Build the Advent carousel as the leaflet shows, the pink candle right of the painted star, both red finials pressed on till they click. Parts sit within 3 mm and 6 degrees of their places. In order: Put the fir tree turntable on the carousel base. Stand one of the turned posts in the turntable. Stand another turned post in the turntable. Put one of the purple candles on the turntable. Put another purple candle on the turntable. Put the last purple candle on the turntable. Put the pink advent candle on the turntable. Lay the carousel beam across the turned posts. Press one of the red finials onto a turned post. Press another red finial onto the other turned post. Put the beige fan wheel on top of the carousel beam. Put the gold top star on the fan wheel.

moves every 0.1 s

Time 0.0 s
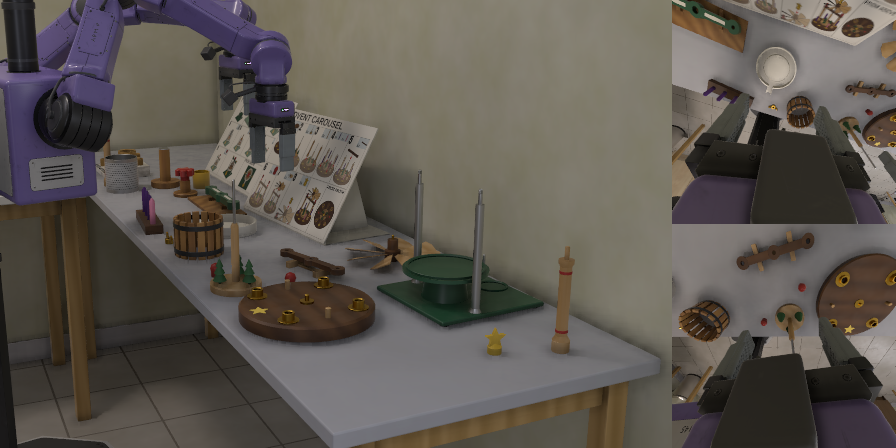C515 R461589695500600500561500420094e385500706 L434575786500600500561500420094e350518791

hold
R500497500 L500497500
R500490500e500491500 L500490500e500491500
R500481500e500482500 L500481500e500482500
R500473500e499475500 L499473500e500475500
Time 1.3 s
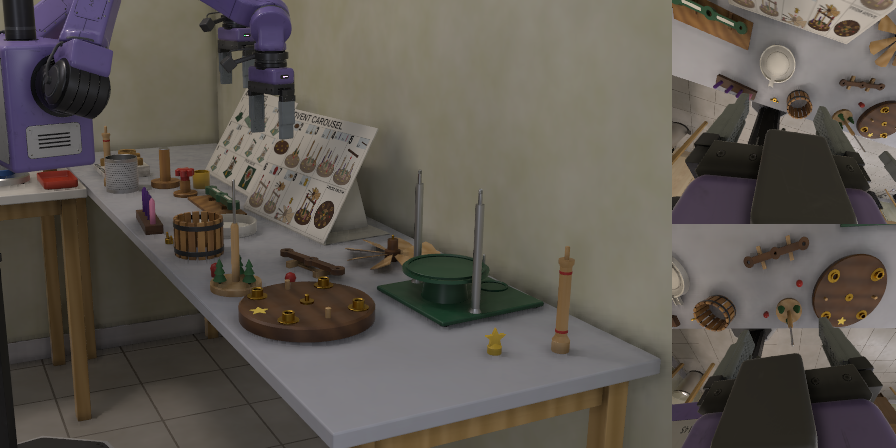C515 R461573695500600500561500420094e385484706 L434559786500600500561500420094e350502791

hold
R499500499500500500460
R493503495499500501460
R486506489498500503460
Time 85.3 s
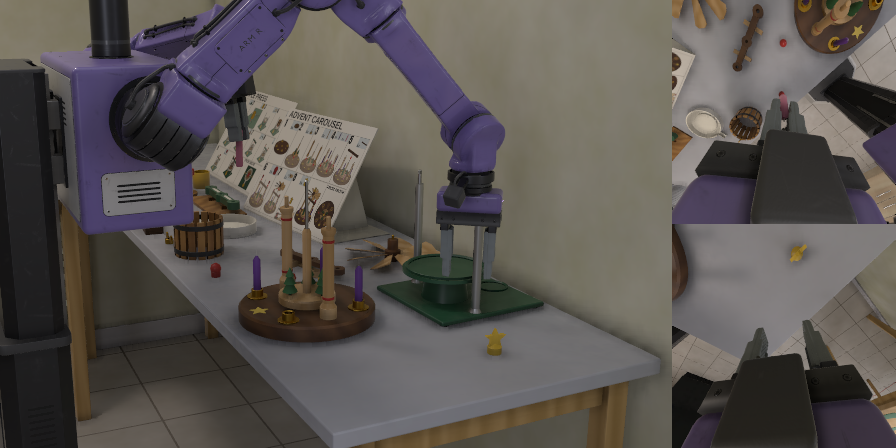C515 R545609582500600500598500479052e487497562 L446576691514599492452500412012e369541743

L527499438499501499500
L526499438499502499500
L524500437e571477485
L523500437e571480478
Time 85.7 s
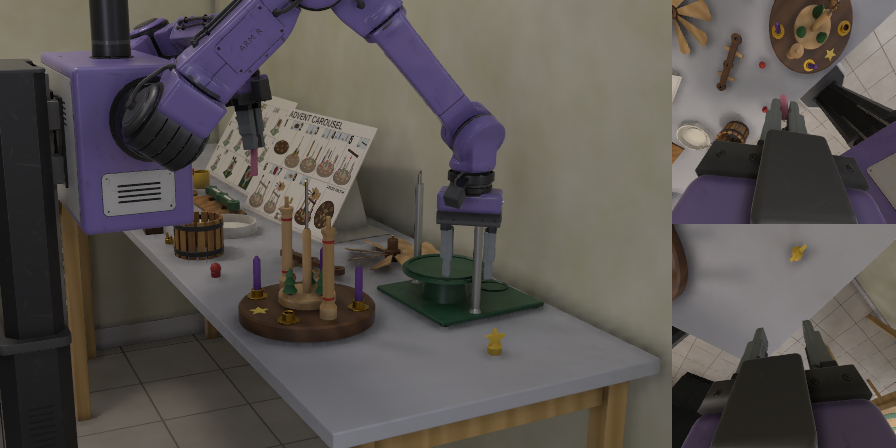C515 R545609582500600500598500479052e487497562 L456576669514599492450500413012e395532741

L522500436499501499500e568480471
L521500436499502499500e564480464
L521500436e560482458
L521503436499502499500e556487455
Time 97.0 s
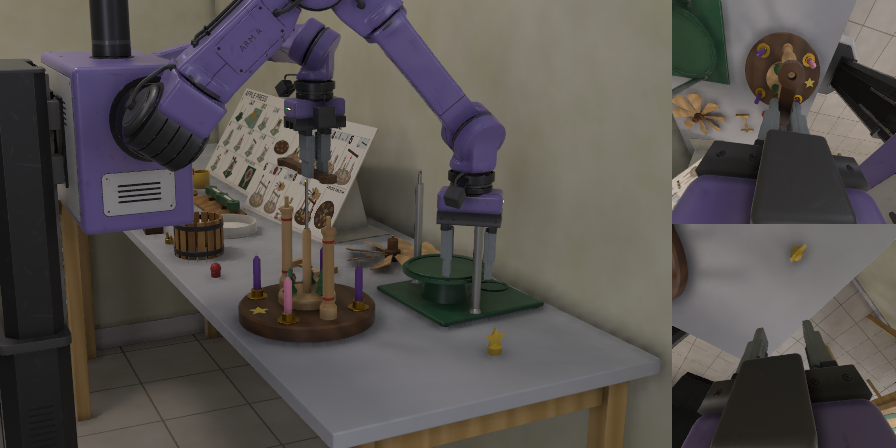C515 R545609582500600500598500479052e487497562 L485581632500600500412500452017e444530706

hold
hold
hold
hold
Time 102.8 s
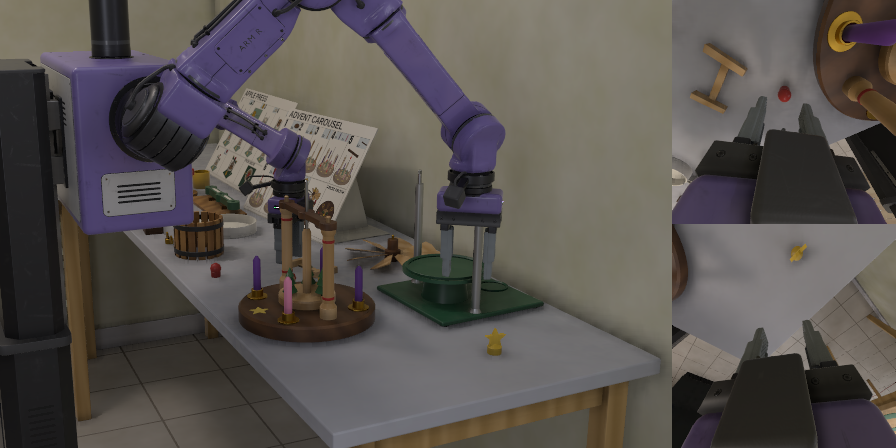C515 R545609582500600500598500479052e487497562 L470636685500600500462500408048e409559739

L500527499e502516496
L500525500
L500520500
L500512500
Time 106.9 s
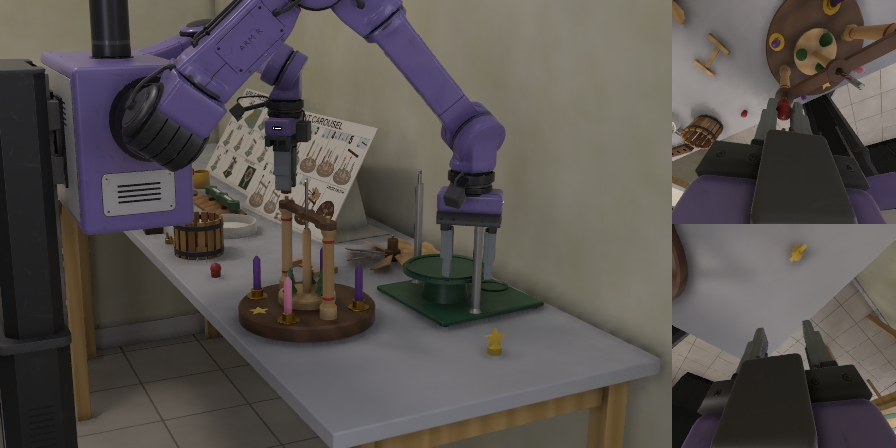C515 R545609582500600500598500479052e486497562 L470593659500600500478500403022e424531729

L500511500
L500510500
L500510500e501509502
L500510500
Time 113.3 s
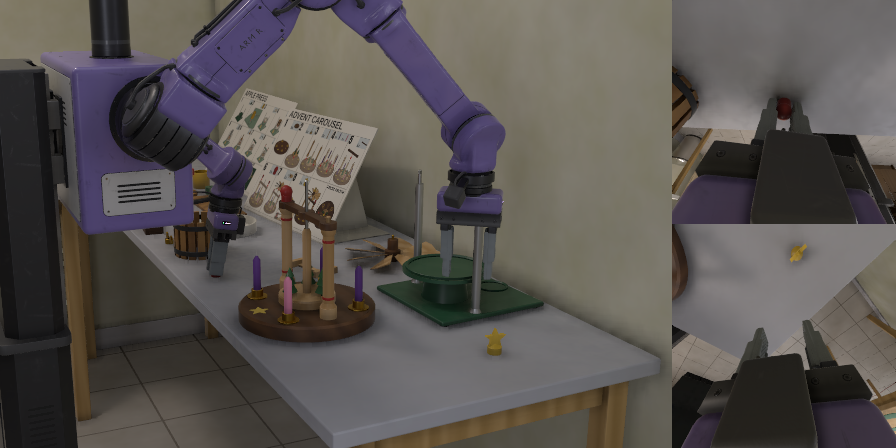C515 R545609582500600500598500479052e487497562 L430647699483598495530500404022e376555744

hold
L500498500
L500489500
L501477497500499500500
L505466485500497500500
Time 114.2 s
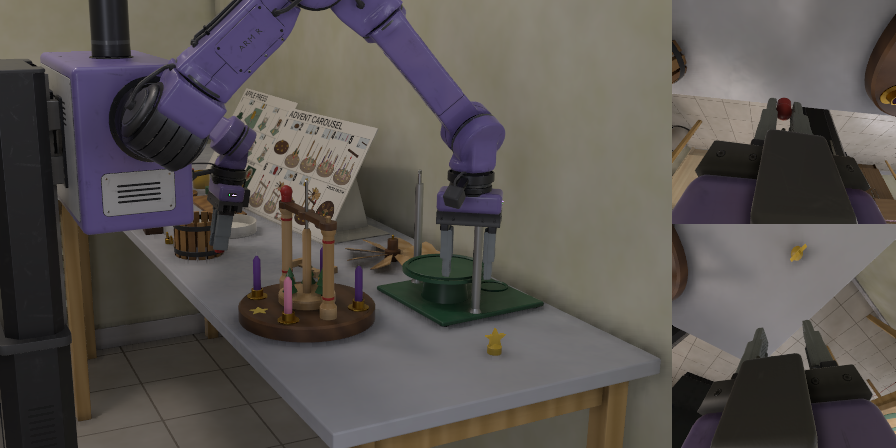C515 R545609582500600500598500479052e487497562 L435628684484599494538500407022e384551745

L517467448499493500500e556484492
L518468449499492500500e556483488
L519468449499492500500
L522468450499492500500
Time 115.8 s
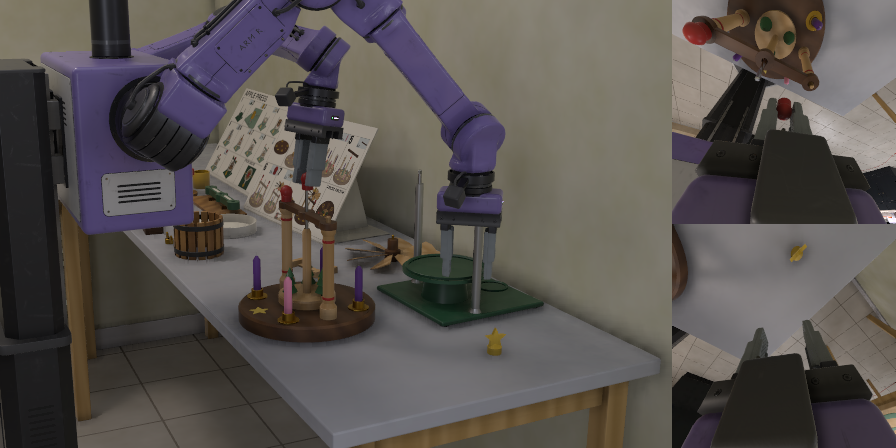C515 R545609582500600500598500479052e486497562 L481583627487598489569501428022e442523703

L534509479499494499500e516509472
L521521488499496499500e512513483
L510523495e507514494
L503517500
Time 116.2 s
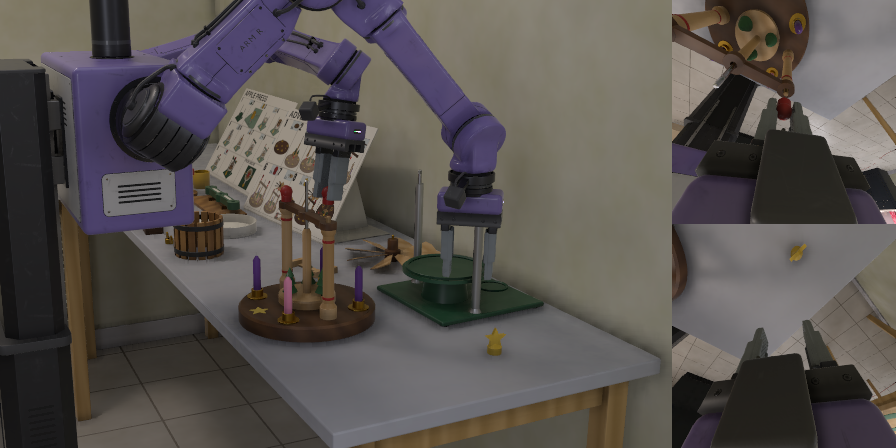C515 R545609582500600500598500479052e487497562 L490588621488598488573501432022e447527696

hold
L500502500500499500500
hold
hold
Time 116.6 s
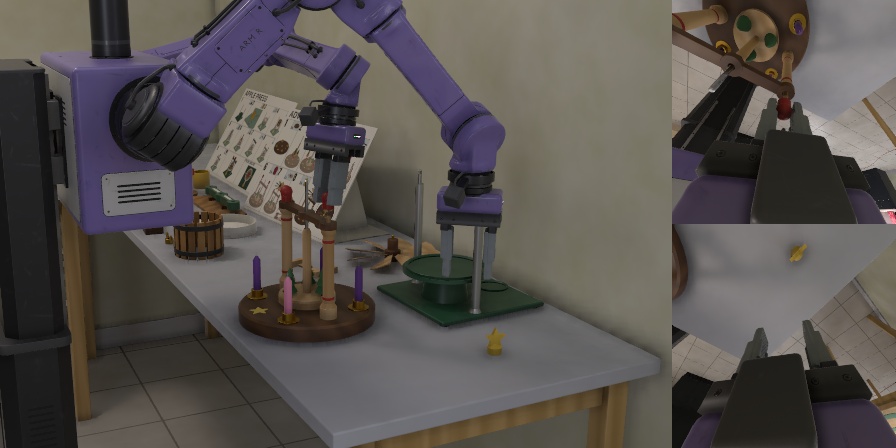C515 R545609582500600500598500479052e486497562 L490590621488598487574500433022e447528696

hold
hold
L500502499
L500506498
L500509498
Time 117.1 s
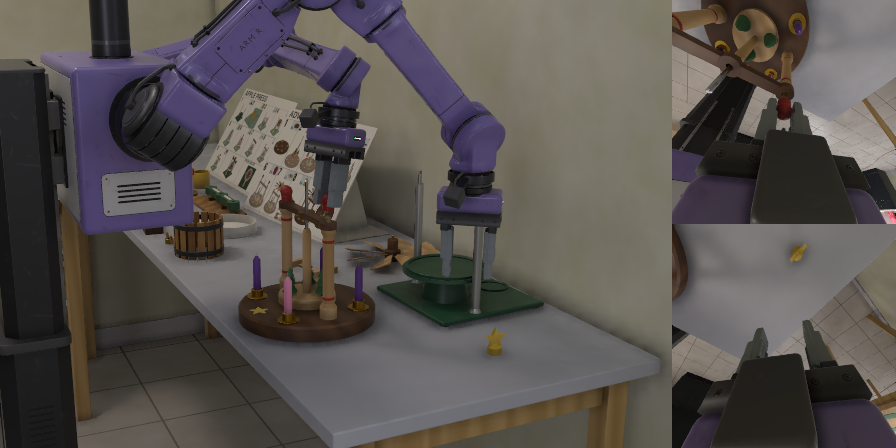C515 R545609582500600500598500479052e487497562 L490592621488598487574500433022e448528696

L500511499
L500511500
L500511500
L500510500
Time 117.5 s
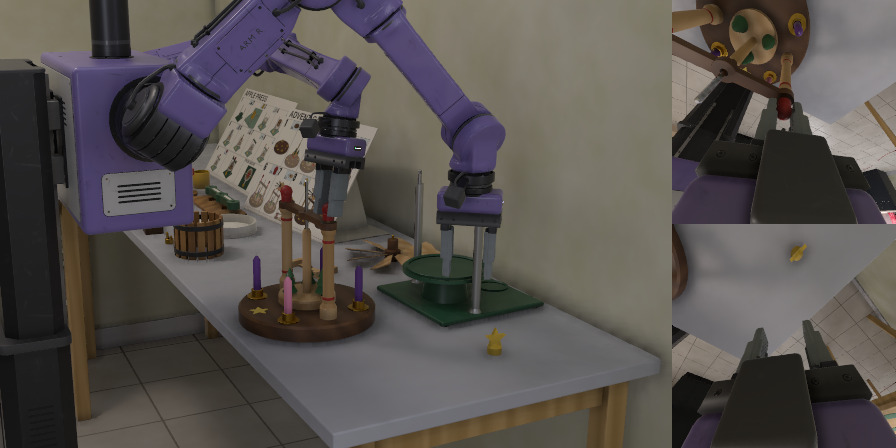C515 R545609582500600500598500479052e487497562 L490596621488598487574500432022e448530695

L500509500
L500509500
L500511501e502508501
L500511501
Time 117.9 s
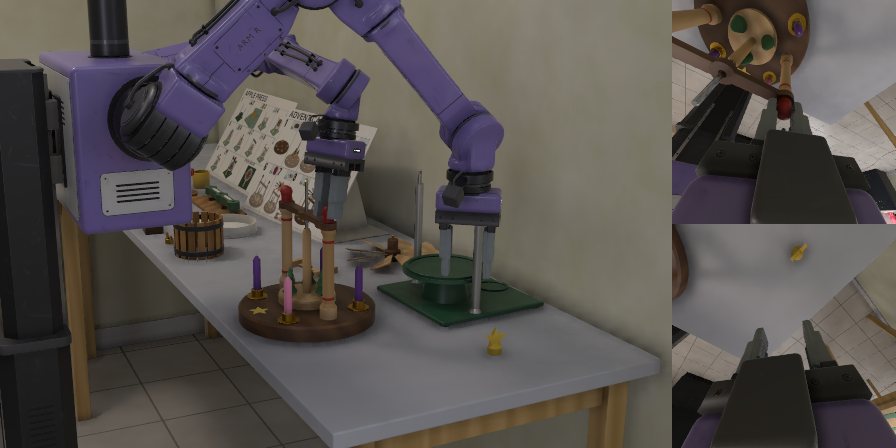C515 R544608582500600500598500479052e487497562 L490596621488598487574500433022e448530695

L500510500
L500506500
L500501500
L500498500
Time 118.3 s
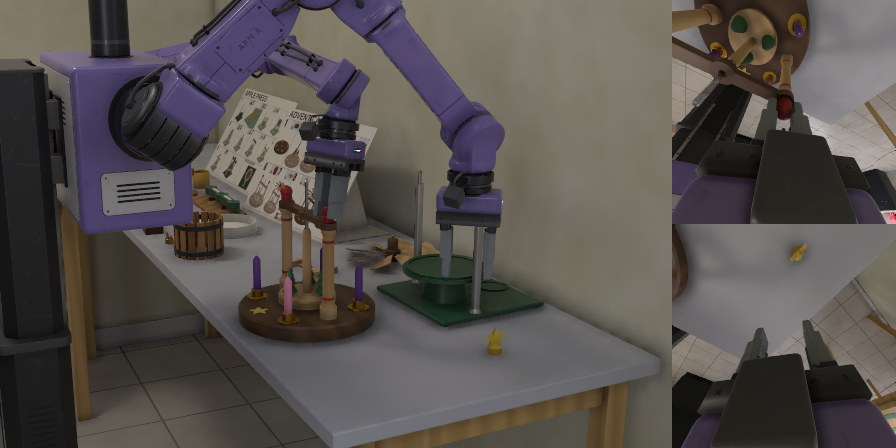C515 R545609582500600500598500479052e487497562 L490596621488598487574500433022e448531696

L500496500
hold
hold
L500498500
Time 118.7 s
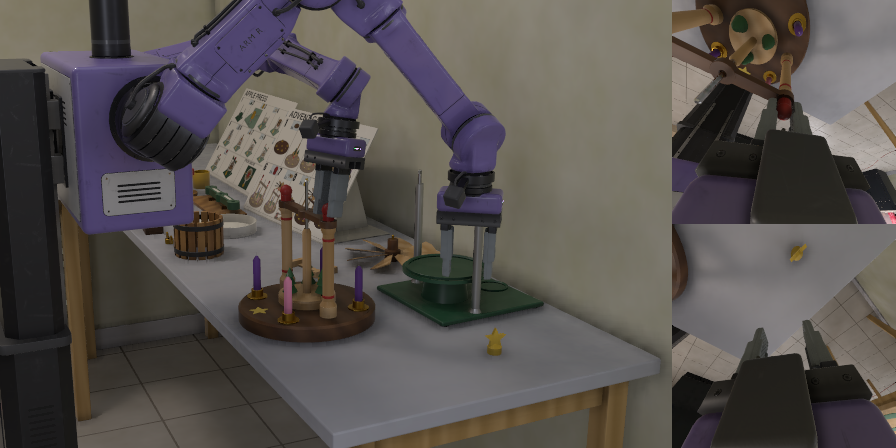C515 R545609582500600500598500479052e487497562 L490595621488598487574500433022e448530696

hold
hold
hold
hold
L499502500
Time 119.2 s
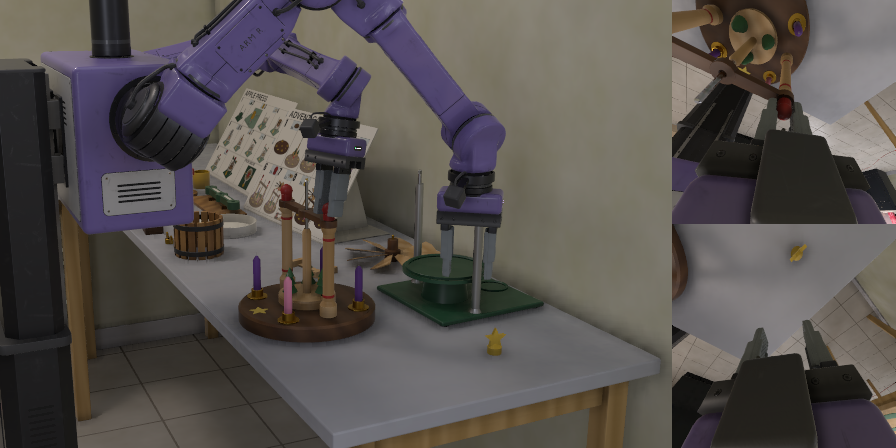C515 R545609582500600500598500479052e487497562 L490595621488598487574500433022e448530695

L499504500
L500504500
hold
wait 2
L500501500500500500526
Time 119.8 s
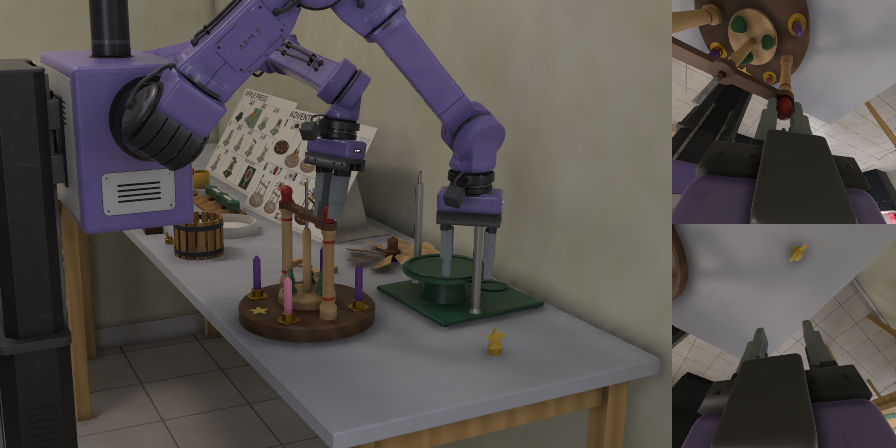C515 R545609582500600500598500479052e487497562 L490596621488598487574500433022e448530695

hold
hold
hold
hold
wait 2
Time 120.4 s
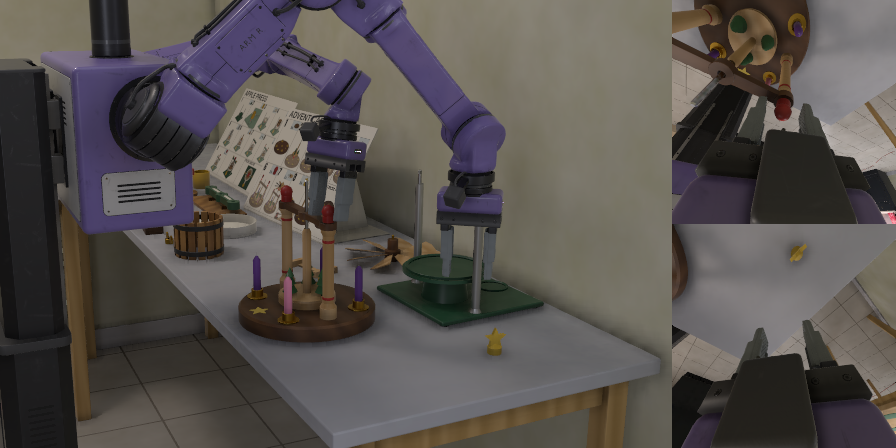C515 R545609582500600500598500479052e487497562 L490596621488598487574500433048e448530695

hold
L500493501
L502482503e498494501
L504471509500501499500e495489505
L507466519501502498500e492486509
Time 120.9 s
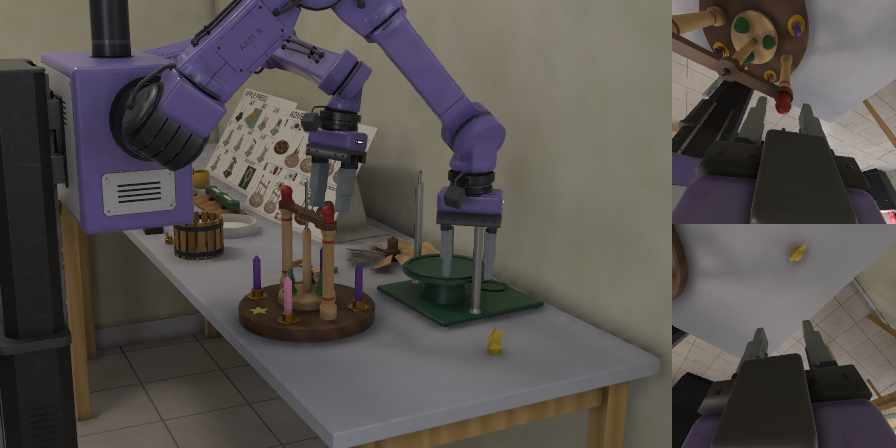C515 R545609582500600500598500479052e487497562 L491591622488598487574500432048e448528696

L510475534503503497500e489488517
L513492549505504496500e488497525
L515509559506505495500e487505530
L516518563506506494500e486511533
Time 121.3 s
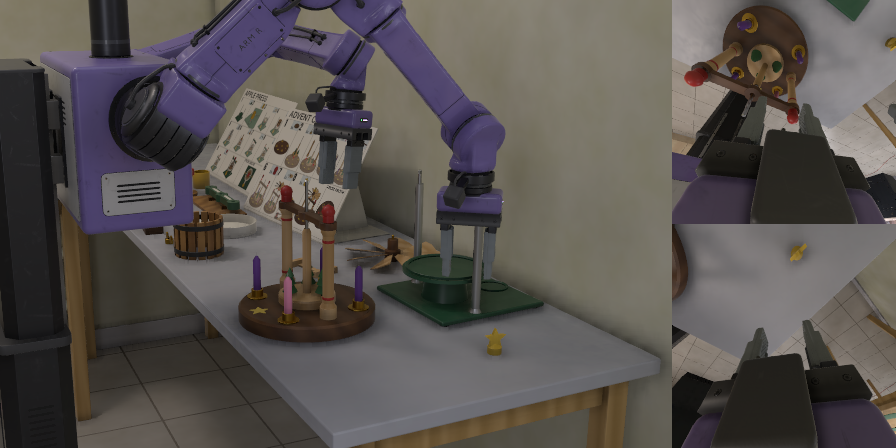C515 R545609582500600500598500479052e487497562 L495586637493599492570500429048e443526704

L517521563506506494500e486513531
L516522562506506494500e485514530
L516522562507505493500e485516528
L516523562506506493500e484517527
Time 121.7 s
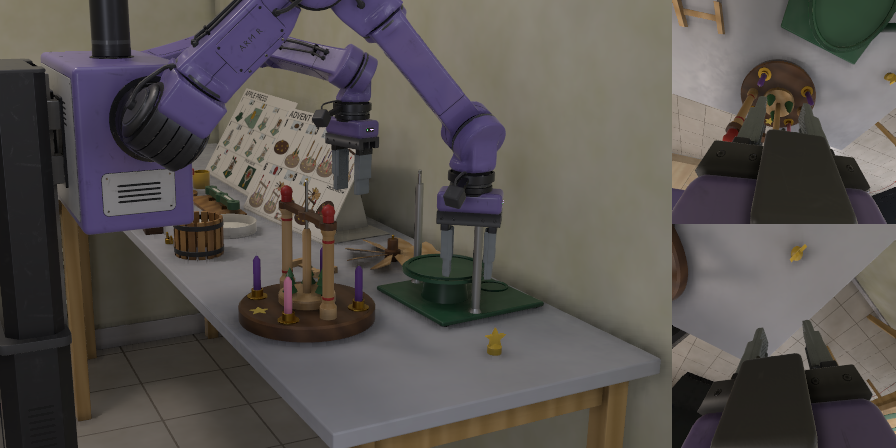C515 R545609582500600500598500479052e487497562 L501594660500600500565500424048e438532715

L517523562506506493500e484519525
L516523562506506493500e482517524
L516522561506505493500e482518522
L516522561506505493500e481519521
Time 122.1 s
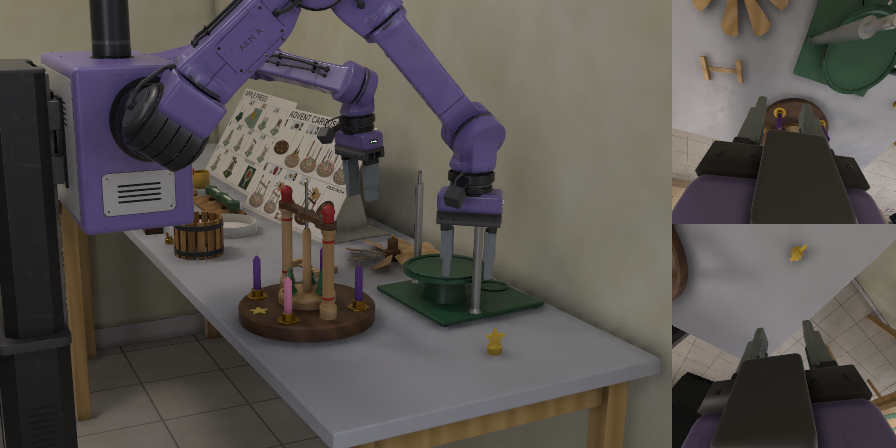C515 R545609582500600500598500479052e486497562 L507602683509599507559500419048e431538724

L517522561505506492500e482520519
L517522561505506492500e482519517
L517523561505506492500e484518514
L517523561505506492500e486519512
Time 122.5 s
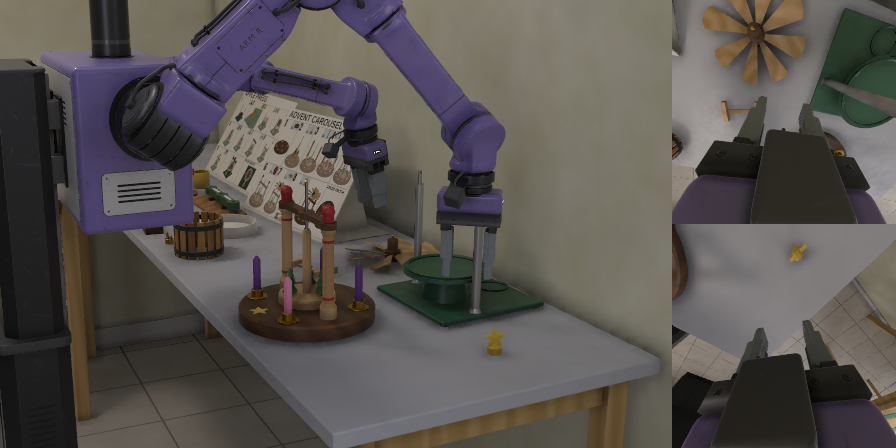C515 R545609582500600500598500479052e487497562 L513611705519598511553500415048e425545730

Re499499500 L517523560505505492500e487519509
L517524559504505492500e490519507
L514526549504504493500
L510526533
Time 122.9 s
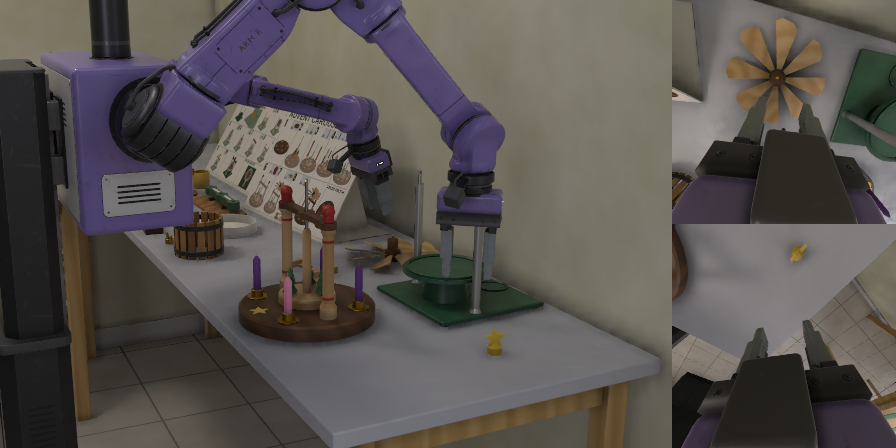C515 R545609582500600500598500479052e486497562 L518618724527595515548500412048e422552733

L506520516501502497500
L503511505
hold
hold
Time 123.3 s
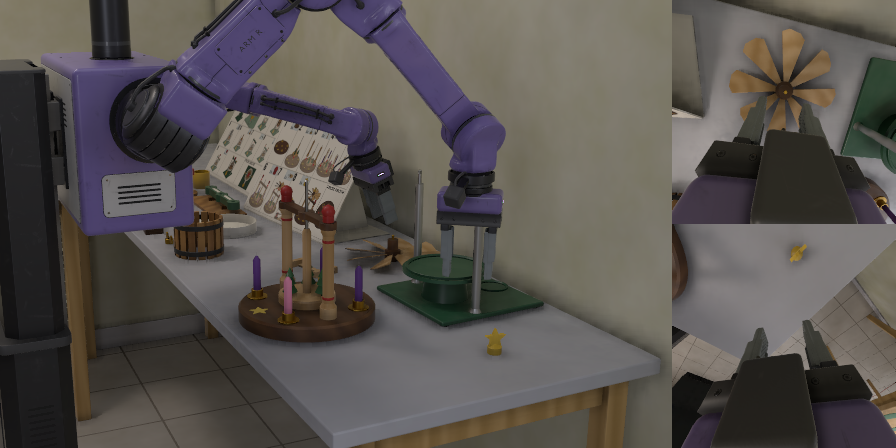C515 R545609582500600500598500479052e486497562 L520625730530594515546500411048e422555733

hold
hold
L504511500501500500496
L508522501
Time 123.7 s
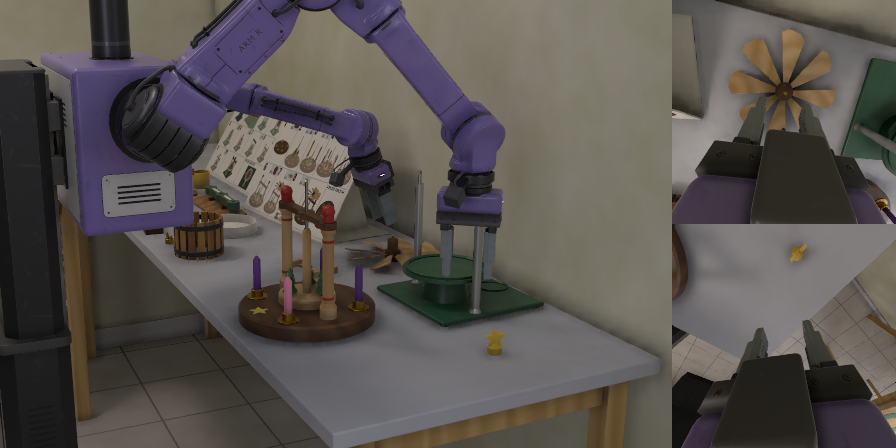C515 R545609582500600500598500479052e486497562 L520627730530594516546500411044e422555732

L510532503e514518488
L511533505e513520487
L509530504
L507523503
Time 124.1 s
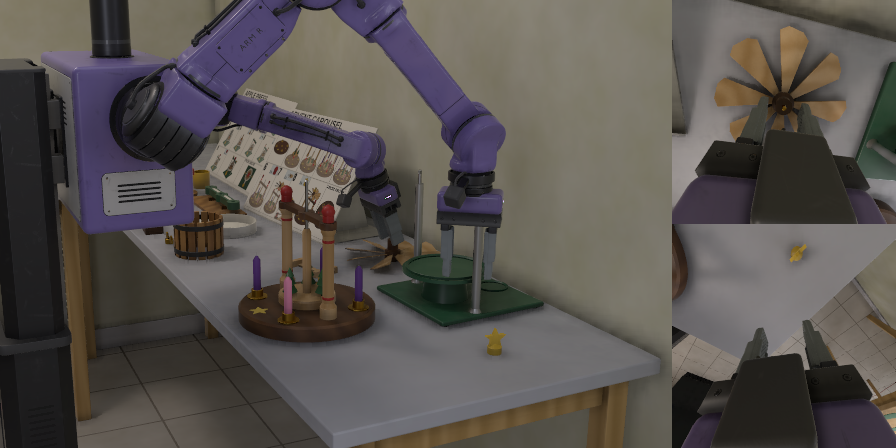C515 R545609582500600500598500479052e487497562 L524638732530594516546500411044e427561728

L504513502
hold
hold
hold
L500499500500499500460
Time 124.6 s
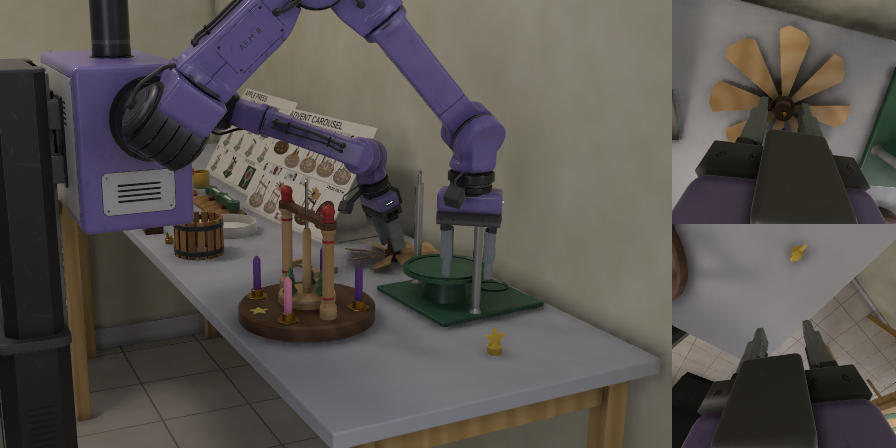C515 R545609582500600500598500479052e487497562 L525641732530594516546500411044e428563726

L500499500500499500460
L500499500500500500460
L500500500
hold
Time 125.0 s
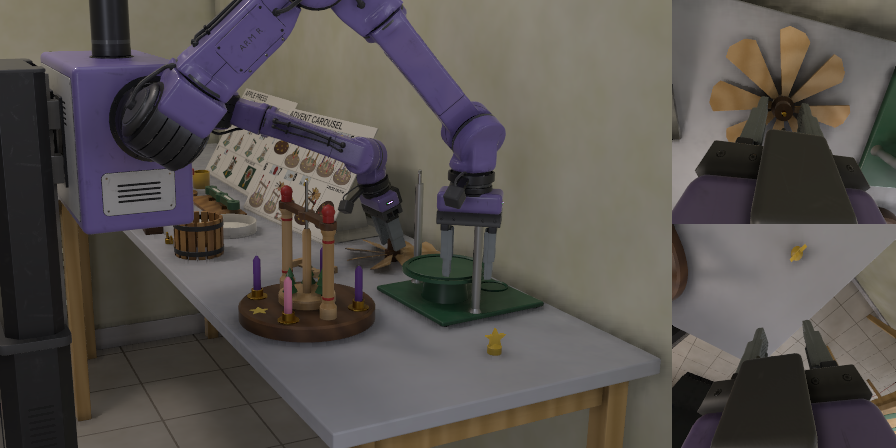C515 R545609582500600500598500479052e487497562 L525641732530594516546500411032e428563726

L500500500500500500468
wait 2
L500498500
L500489499
L500476500
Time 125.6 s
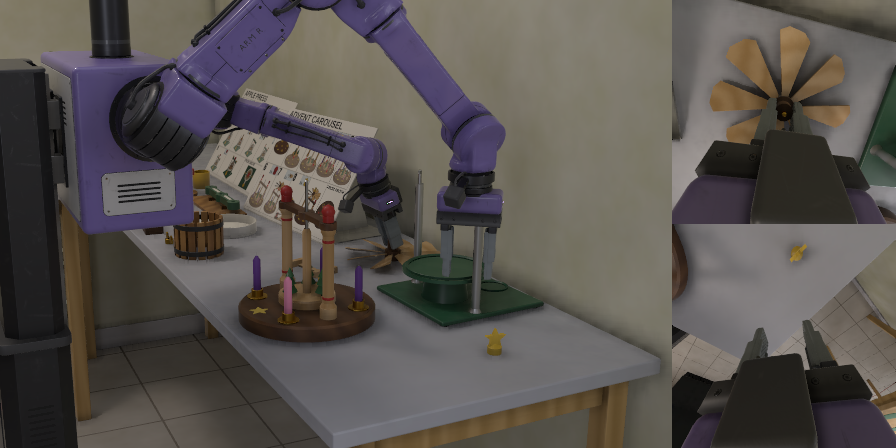C515 R545609582500600500598500479052e487497562 L525640732530594516546500411022e428562727

L500459499e495483508
L499446499e492478510
L498439497499499500500e491475510
L497437496e493473508
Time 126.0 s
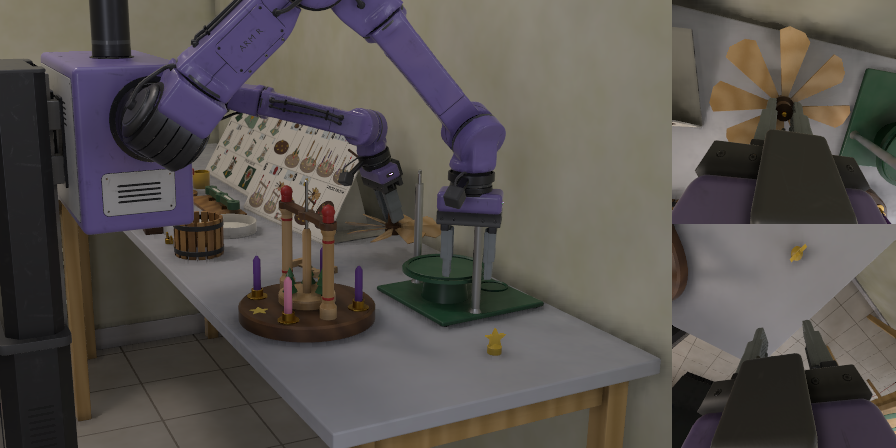C515 R545609582500600500598500479052e486497562 L525622732531594516546500411022e425555730

L497437493e494474505
L496437490
L494438486
L492439483
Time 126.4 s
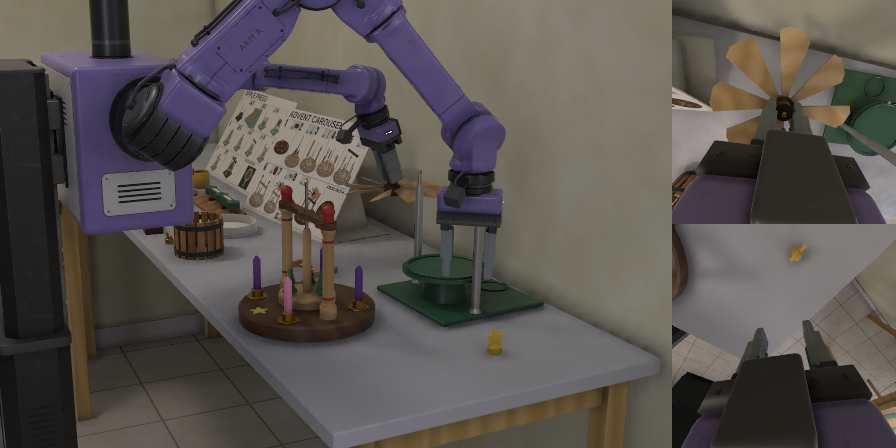C515 R545609582500600500598500479052e487497562 L523600728531594516547500412022e423545732

L489441478e496474500
L486445473500499501500e495476499
L483451465e495476498
L480457459e495474497
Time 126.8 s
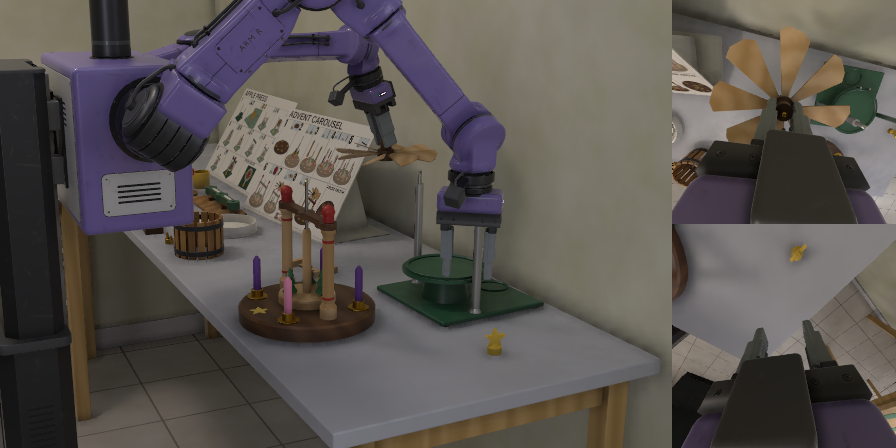C515 R545609582500600500598500479052e486497562 L519580719531594516547500412022e421535732

L477467452e495477497
L475477448e497480496
L473487445e499483495
L473493443e501483493
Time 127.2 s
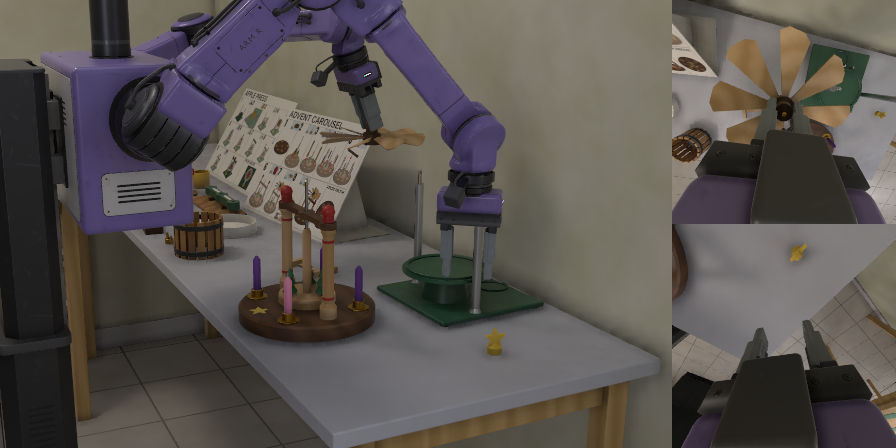C515 R545609582500600500598500479052e487497562 L510570701531594517547500412022e419528731

L472496442e503483491
L472497442500499500500e506482488
L472497442e508482486
L472498442e510481482
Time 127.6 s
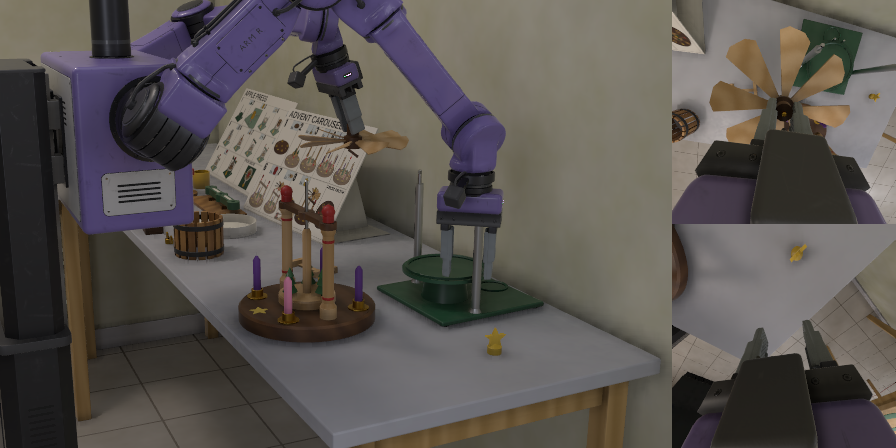C515 R545609582500600500598500479052e487497562 L500569680531594517548500412022e421521727

L472498442e511480479
L472498442e512479476
L472498442e513478473
L472499443e514479470
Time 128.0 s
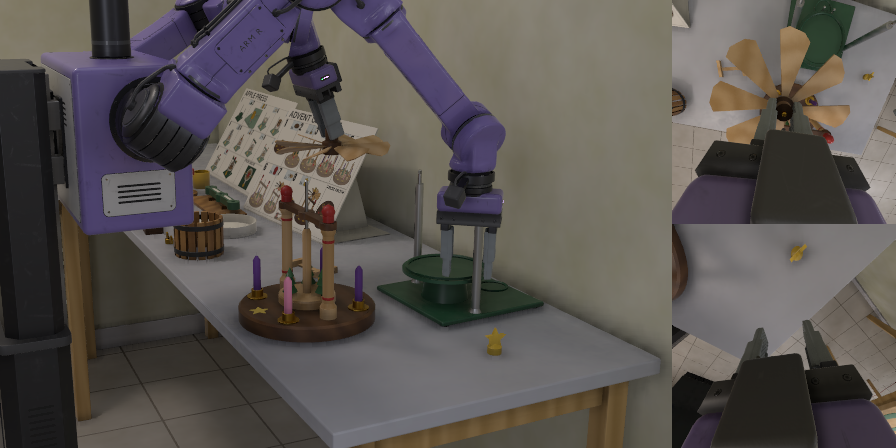C515 R545609582500600500598500479052e486497562 L491568660531594517548500413022e425513718

L472501444499500501500e514480468
L475504449e513483468
L482511464e511492477
L491516482e509501488
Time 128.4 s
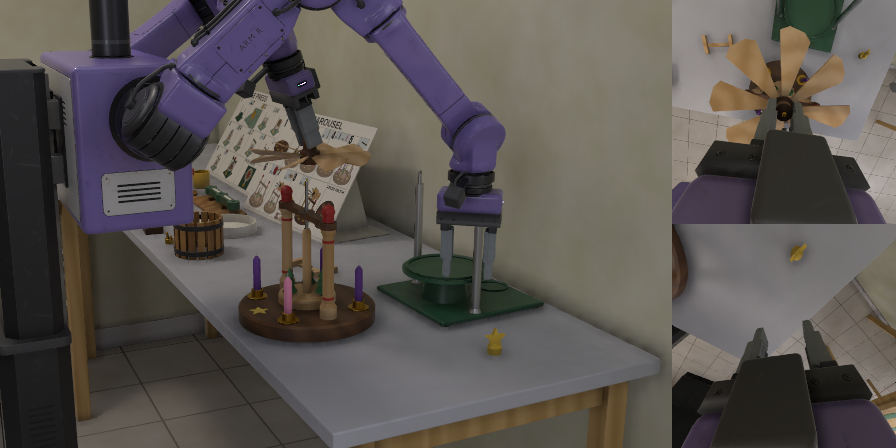C515 R545609582500600500598500479052e487497562 L482569641530594517549501413022e430507707

L497514495e506505497
hold
hold
hold
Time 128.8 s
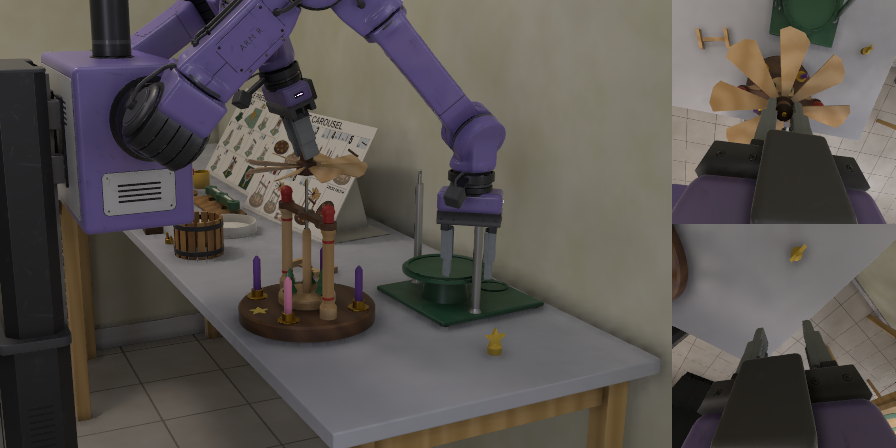C515 R545609582500600500598500479052e487497562 L481573640530594517549500413022e432508707

hold
hold
hold
L501503502
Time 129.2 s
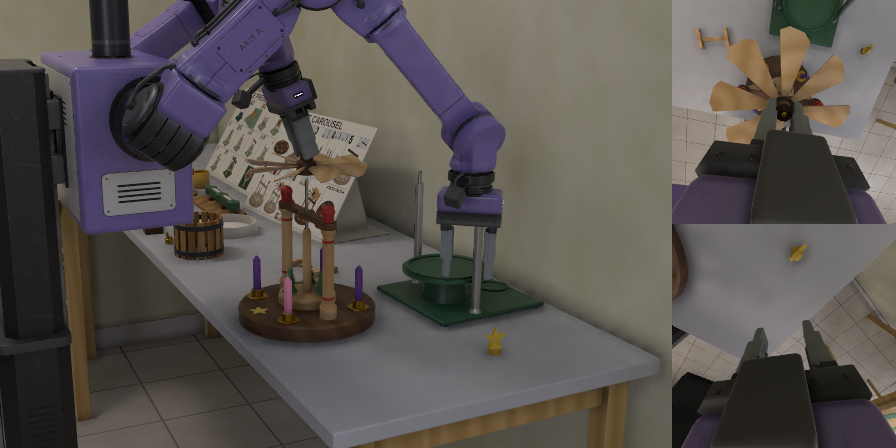C515 R545609582500600500598500479052e487497562 L481573640530594517548500413022e431508707

L501506502
L500511502
L500514501
L500516500
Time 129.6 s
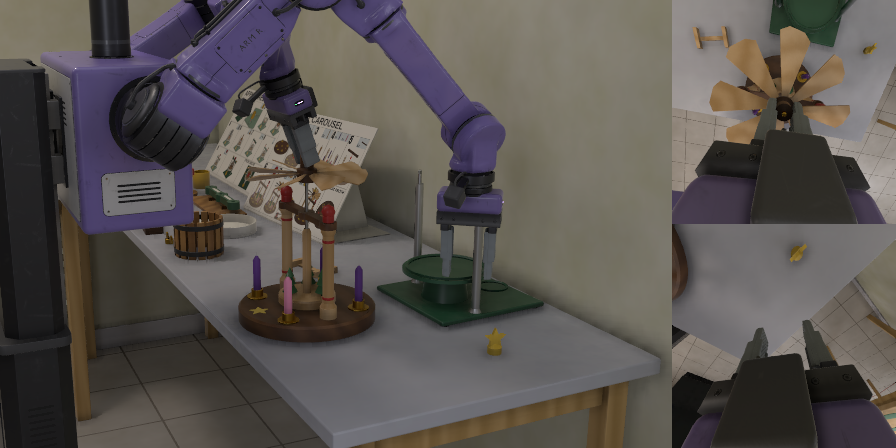C515 R545609582500600500598500479052e487497562 L481577641530594517548500413022e432510707

L500514500e505507500
L499509500e504506500
Le502504501
hold
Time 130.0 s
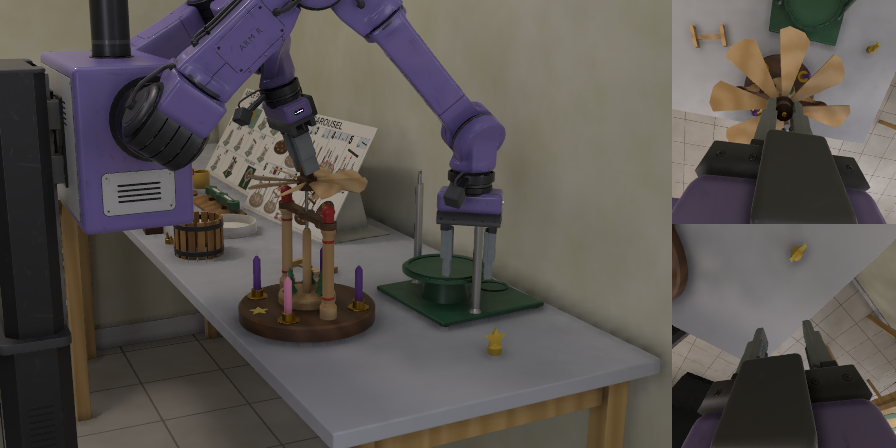C515 R545609582500600500598500479052e487497562 L481580640530594517548500413022e433511707

hold
hold
R500500500500500500482 L500501500500500500521
hold
hold
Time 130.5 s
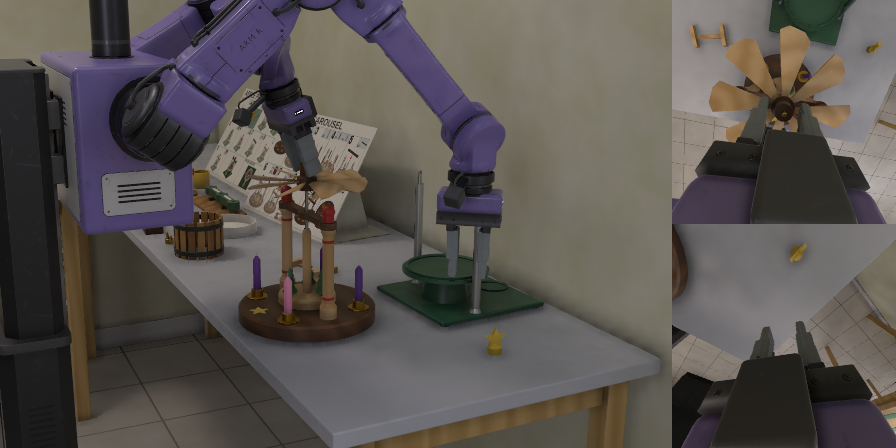C515 R545609582500600500598500479034e487497562 L481580640530594517548500413043e434512707

hold
R502501502500502500500 L499494499
R505504506500506500500 L496485497
R507508510500511500500 L493472497e490486498
R509510512500515500500 L491460499e485482500
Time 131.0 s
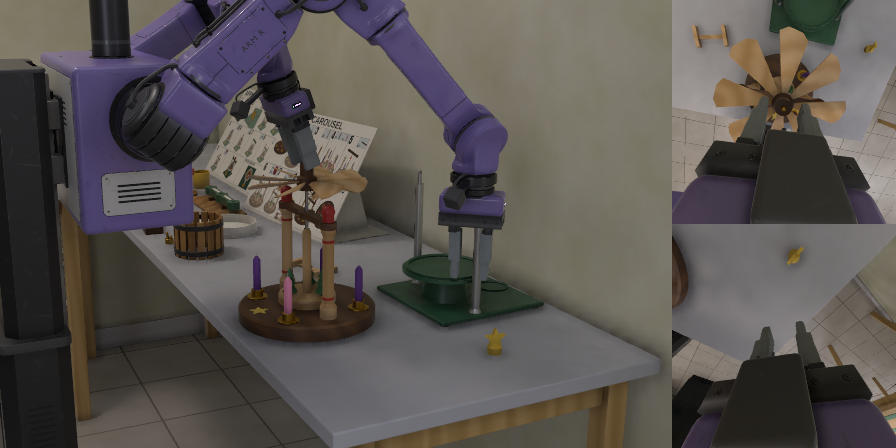C515 R546610584500600500596500472034e488498564 L480576640530594517548500412043e432509707

R510510513500518500500 L492461513499499502500e480488512
R511510514500520500500 L495473534498499504500e476500529
R511511515500521500500 L497489553497500506500e473514542
R512511516500521500500 L499499563496500507500e471521546
